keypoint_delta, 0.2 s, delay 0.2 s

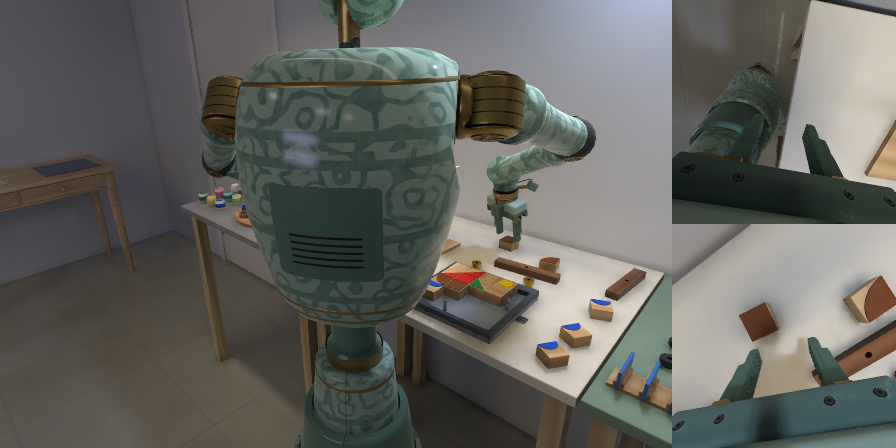R 495 558 1223, 19 97 11, 43 2 -90, 58. L -38 542 1092, 0 100 1, 77 -1 64, 49. Base. Camera 628, -2 38 92, 100 4 0

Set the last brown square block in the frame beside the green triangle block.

R519520538490498505519495523 L500500500503500503496500497
